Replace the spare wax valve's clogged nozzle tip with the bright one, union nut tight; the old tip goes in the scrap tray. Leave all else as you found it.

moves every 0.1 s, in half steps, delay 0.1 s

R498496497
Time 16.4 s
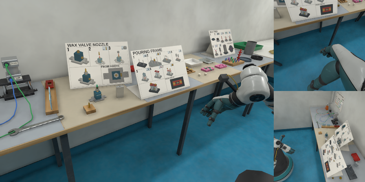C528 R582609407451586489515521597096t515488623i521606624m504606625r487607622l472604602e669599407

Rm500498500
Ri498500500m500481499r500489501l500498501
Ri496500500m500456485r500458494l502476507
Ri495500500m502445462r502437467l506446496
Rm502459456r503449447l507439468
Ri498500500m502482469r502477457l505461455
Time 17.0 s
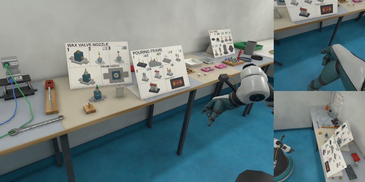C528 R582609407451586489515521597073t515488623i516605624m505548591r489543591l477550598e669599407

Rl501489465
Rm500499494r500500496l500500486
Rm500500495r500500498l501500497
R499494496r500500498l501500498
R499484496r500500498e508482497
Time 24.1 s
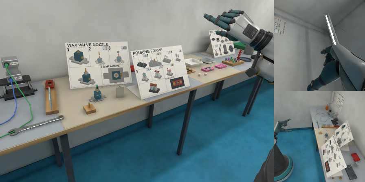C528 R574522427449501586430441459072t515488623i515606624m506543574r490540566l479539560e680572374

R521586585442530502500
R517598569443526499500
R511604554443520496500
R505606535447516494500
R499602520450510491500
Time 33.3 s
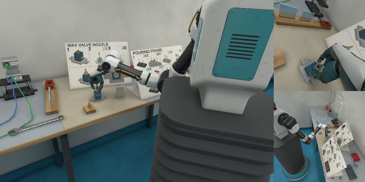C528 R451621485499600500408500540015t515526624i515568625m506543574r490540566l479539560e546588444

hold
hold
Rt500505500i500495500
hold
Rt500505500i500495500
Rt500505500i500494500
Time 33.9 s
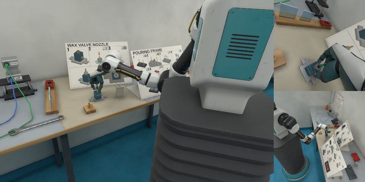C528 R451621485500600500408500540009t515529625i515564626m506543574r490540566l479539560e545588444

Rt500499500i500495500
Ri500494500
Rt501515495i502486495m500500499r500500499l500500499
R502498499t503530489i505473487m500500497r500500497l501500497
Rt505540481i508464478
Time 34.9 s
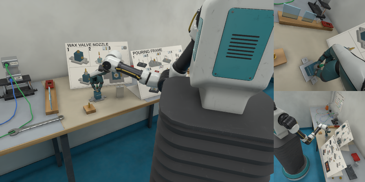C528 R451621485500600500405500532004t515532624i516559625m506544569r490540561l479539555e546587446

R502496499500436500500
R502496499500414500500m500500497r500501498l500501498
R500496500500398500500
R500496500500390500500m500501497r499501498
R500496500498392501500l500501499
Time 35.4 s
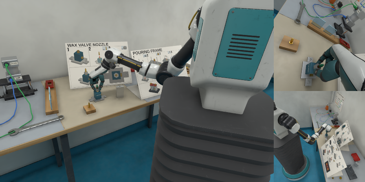C528 R451621484501600500408501461004t516532624i516559625m506544565r490541558l479540552e540578461

R500496500498400501500
R500496500498414501500
R500496500501444502500r500502499l500501499
R500496500501476502500
hold
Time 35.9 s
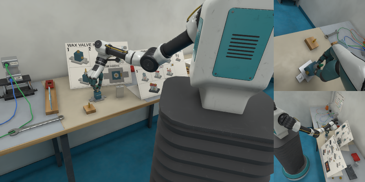C528 R451621484500600500454500411005t517532624i516559625m506545563r490542556l478542551e524566463

hold
Rt501529488i505473487
Rt500510497i502490497
Rt500499500i500501500
Rt500497500i499503500
Rt500495500i499504500
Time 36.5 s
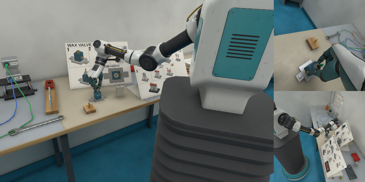C528 R451621485500600500455500411007t518531624i516561626m506545563r490543556l478542551e524565463

Rt498493500i499507499m500501503r500498504l500498504
Rt498496500m500499504r500499504l500499503
Ri500503500m500499508r500498507l501498506
R502496496500502500500r500500504l501500503
R502496496500514500500m500501504r500500504l500500503
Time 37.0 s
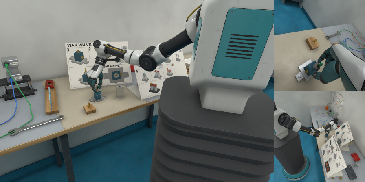C528 R451621485500600500455500411016t516525624i515569625m506544569r490541561l478540556e524566463

R502498499502532499500m500500502r500500502l500500502
R502498499502562499500m500500502r500500502
R503496498500588500500
R505496497498604501500m500500502r500499501l501500501
R502496496500610503500t499501500r500499501
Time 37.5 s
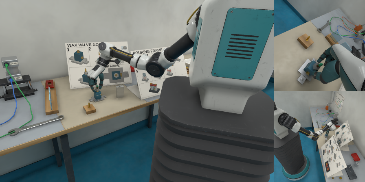C528 R451622485501600500419501442016t516525624i515568626m507544573r490541565l478540558e540577461

R499496496501610502500l500499501
R499498496500610500500r500500501l500499501
R499498496500610500500
R499498498502610499500
R499498498502612499500
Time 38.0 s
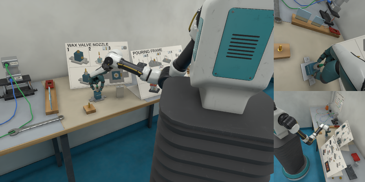C528 R451621485500600499405500533015t515526624i515568626m507544574r490540566l479539560e545587444

R500498497503612498500
R500498497503610498500
R500496497503610498500
R499496498502610499500
R498496497502610499500
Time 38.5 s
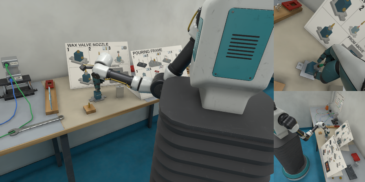C528 R451622485500600499464501593015t515526624i515568626m507544574r490540566l479539560e534586432

R500496497500612497500
R502496496500608497500
R503494498500572497500
R502494496500532497500
hold
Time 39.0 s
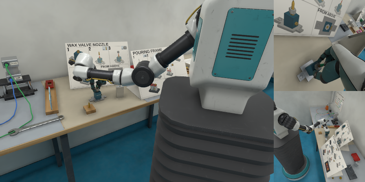C528 R451622485500600500549500587015t515526624i515568626m507544574r490540566l479539560e513571432

hold
hold
Rt500503500i500496500
Rt500504500i500495500
R502496499t500504500i500495500
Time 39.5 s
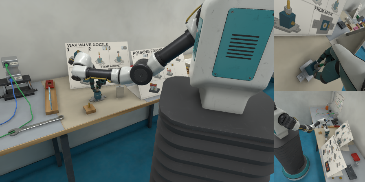C528 R451622485500600500550500587013t515527624i515566626m507544574r490540566l479539560e513570432

Rt500504500i500494500
Rt500504500i500499500
Rt500504500
Rt500501500i500495499
Rt500506498i501489497m500500499r500500499l500500499
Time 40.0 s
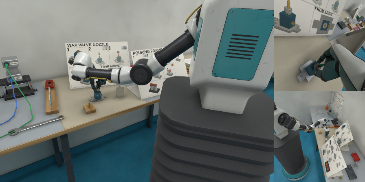C528 R451621485500600500550500587006t515532624i515562626m507544574r490540566l479539560e513570432

Rt501511496i502484495m500500497r500500497l501500497
Rt501513496i503483495
R500496497500498500500t501513496m500500497r500500497l501501497
R499496496500466500500m500500497r500500497l501501497
R499496496500424500500m500500497
R502496496501396502500t502513496m500500497r500500497l500500498
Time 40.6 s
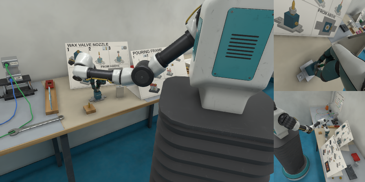C528 R451622485501600499528500596005t514532624i516561626m507544569r490540561l479540555e519576431

R502496496501388502500
R502496499501384502500m500500497r500501497l500500498
R500496497500384500500
R502496499500386500500m500500497r500501498l500501498
R502496499498384501500
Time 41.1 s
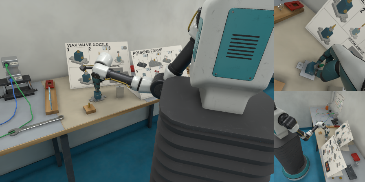C528 R451621485501600500436501577005t515532624i516560626m507544565r490541558l479540552e539587435

R502496499498386501500i502486495m500501498r499501498
R500496497498386501500
R500496497500386500500m500501499r500501499l500501499
R502496499498388501500
R500496500498390501500
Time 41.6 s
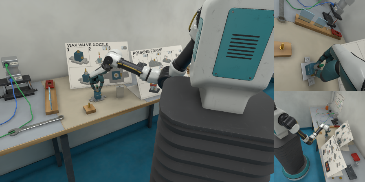C528 R451621484501600501401501489006t516531624i516560626m507545563r490542556l478541551e546583455

R500496500497390500500
R500496500497394500500
R500496500497400500500
R500496500500412500500
R500496500500442500500
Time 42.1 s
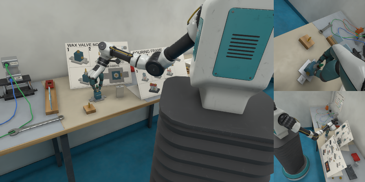C528 R451621485500600500445500416006t518531624i516560626m507545563r490542556l478542551e527569463

hold
Rt497514495r499501500
hold
hold
R502494499500514497500t498507498i501492497
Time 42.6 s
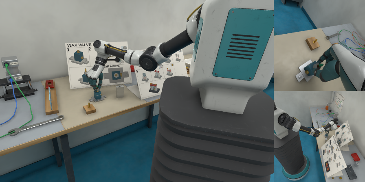C528 R451621485499600500455500411006t518532624i516560626m507545563r490543556l478542551e524566463

R504494499500532497500t500501500i500499500
R504494499500562500500t501498500i500502500r501500500
R504494499500586500500t501496500i500504500
R505496497500600500500t500494500i500507499m500500502r500499501l500499501
R502496496500606500500t498495500i499507499m500498504r499500503l500499504
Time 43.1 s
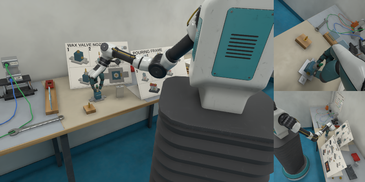C528 R452621485501600500415501448013t518527624i516565626m507545563r490543556l478541551e540577462

R501498494500610500500t497498500m500499507r499499505l500499503
R499498496500610500500i500501500m499499508r500499503l501499505
R500498497500612500500r501497504l500500503
R502498499503610500500i500498500m500500502r500499504l500500503
R500500497502612499500m500500502r500499505l500500502
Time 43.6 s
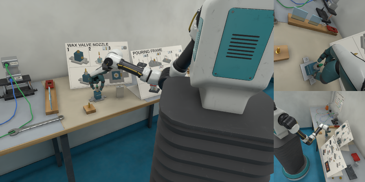C528 R452621485500600499408500539016t515525624i516569625m506544572r490540563l478540557e546588445

R500500497503610498500r500500502
R500498497502610496500r500500502
R500498497500612497500l501500501
R500498497502612499500
R500498497502610496500
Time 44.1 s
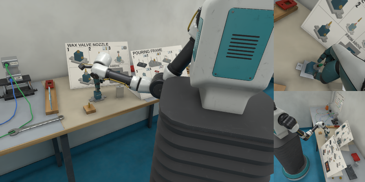C528 R452621485499600499480501598016t515525624i515568625m506543574r490540566l479540559e531584431

R500498497502610496500l500499501
R500496497500608497500
R502494496500576497500
R502492496500534497500
R505496497
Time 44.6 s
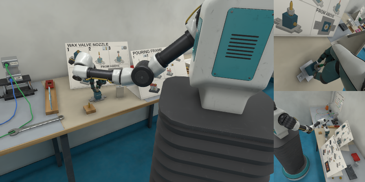C528 R451621485500600500548500588016t515525624i515568625m506543574r490540566l478539560e515572431

hold
R503496498500500500500
Rt500504500i500497500
hold
Rt500504500i500496500
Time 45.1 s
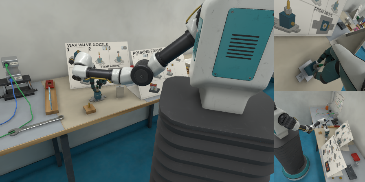C528 R452621485500600500549500587012t515528624i515567625m506543574r490540566l478539560e514571432

Rt500504500i500496500
Ri500496500
Rt499503500i500496500
Rt499499500i500496500
Rt500503499i500497499
Rt501509498i501492498m500500498r500500497l501500498
Rt501514496i502488496m500500497
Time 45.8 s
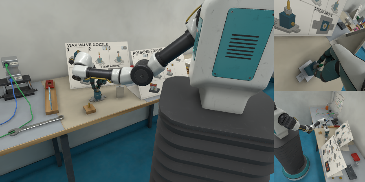C528 R452621485500600500549500587007t515531624i515562625m506544573r490540566l479539559e514571432

R500496497500484500500t501514496i502488496m500500497r500500497l501500497
R500496497500442500500t501514496i502487496m500500497r500500497l501500497
R500496497500406500500m500500497r500500497
R503496498500388500500m500500497r500500497l500500498
R502496499500386500500i502486495m500500497r500500497l500500498
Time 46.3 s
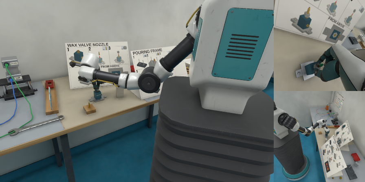C528 R452621485501600500507500600005t515533624i515562625m506544569r490540561l479539555e522579430

R502496499501386502500
R500498497501386502500m500500497r500501497l500501498
R500496497498386501500
R502496499498386501500m500500497l500501498
R502496499498386501500
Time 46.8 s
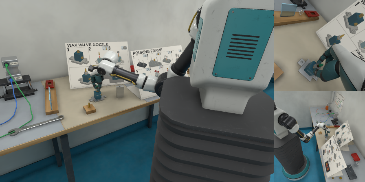C528 R452621485501600500414501552005t516532624i515561625m506544565r490541557l479540552e544588441

R500496497498386501500m500501498r500501499l500501499
R500496497497388500500
R502496499497390500500
R502496499497392500500r499501499l500501500
R502496499498394501500
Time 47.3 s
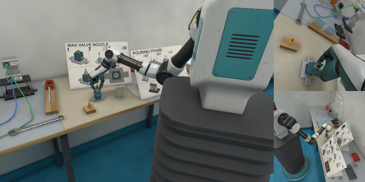C528 R452621485501600501409501459006t516532624i515561625m506545563r490542556l478541551e542579460

R502496499497398500500
R502496499499404498500
R502496496499430498500
R502496496499464498500
R503496498
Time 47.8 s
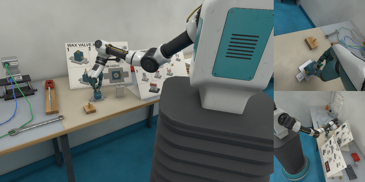C528 R451621485500600501454501411006t517532624i515561625m506545563r490542556l478542551e524566463

hold
hold
R503496498500516500500t499510497i501490497r500501500
R503496498500534500500t500503499i500497499r500501500
R503496498500564500500t500499500i500501500r500499500
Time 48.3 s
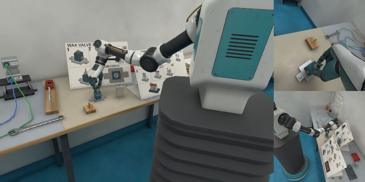C528 R452621485500600500446501416006t515532624i515562625m506545563r490543556l478542551e528569463

R502496499500588500500t501497500i500503500r500499500
R502498496500604500500t501495500i500504500
R502498496501610502500i500503500
R501496494500612503500i500502500
R499496496500612503500m500500501
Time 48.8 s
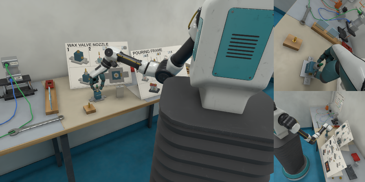C528 R452621485501600500401501487014t516527624i515567625m506545563r490542556l478542551e546583456

R500498497500612500500t500499500m500499505r500498503l500500503
R500500497502612499500t499499500i500501500m500498507r500499506l501498505
R500498497502612499500m500498505l501497504
R500498497502614499500m500498504r500500503l501498504
R500498497500612497500m500499503r500500502l501499503
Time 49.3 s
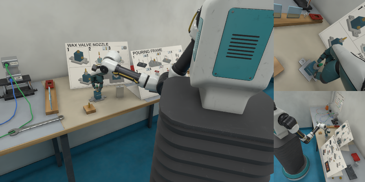C528 R452621485499600499434500575014t515526624i515568625m507542570r490540562l479539556e541588436

R499498496502612496500m500500502r500500502l500500502
R498498497502612496500m500501502r500500502l500500502
R499498498502612496500r500500502
R500496497502612499500m500501502r500500502
R502494496502608499500
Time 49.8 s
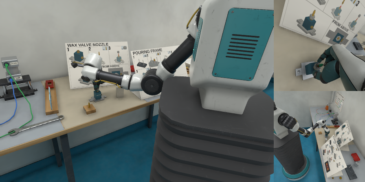C528 R452621485499600500524501597014t515526624i515568625m507543573r490540565l479539559e521578430

R502494496500574497500
R503494498500534497500m500501501
hold
R503494498
hold
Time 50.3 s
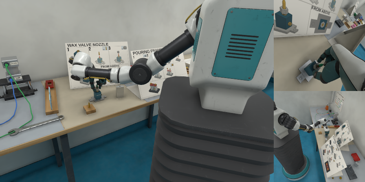C528 R452621485500600500554500584015t515526624i515568625m507544574r490540566l479539559e513570432

Rt500504500i500495500
hold
Rt500504500i500495500
Rt499504500i500495500
Ri500495500
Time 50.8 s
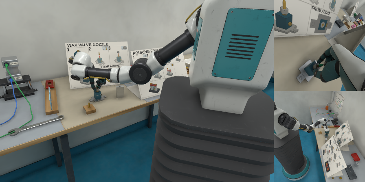C528 R452621485500600500554500584008t515530624i515563626m507544574r490540566l479539559e512570432

Rt500501500i500499500
Rt501504499i501495498
Rt501509497i502489496m500500497r500500497l500500498
Rt501514496i502485495l501500497
Rt501513496m500500497r500500497
R500496497500480500500t501513496m500500497r500500497l501501497
R500496497498440501500m500500497
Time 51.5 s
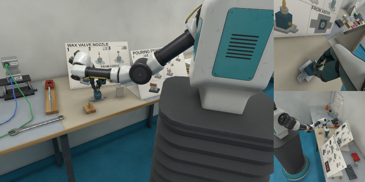C528 R452621485500600500554500584006t516532624i515561625m507544571r490540563l479539557e513571432

R500496497498406501500m500500497r500500497l500500498
R502496496501390502500m500500497r500501497l500500498
R502496496501384502500
R502496496500384500500m500500497r500501497l500501498
R500496497500382500500
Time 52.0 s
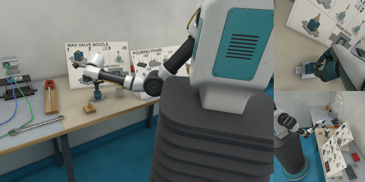C528 R452621485500600500473501596005t516532624i515561625m507544567r490541559l479540553e534586431

R500496497501382502500m500500497r500501498l500501498
R503496498500382503500
R503496498498382501500
R500496497497384500500t500512496m500501499r499502499l500501499
R500496497499386498500
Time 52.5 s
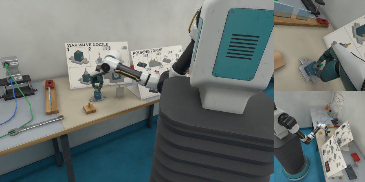C528 R452621485500600501404500527005t516532624i515561625m507544563r490542556l478541551e547586449

R502496496498388501500
R503496498497388500500
R502496499497388500500
R502496499497396500500
R502496499497404500500
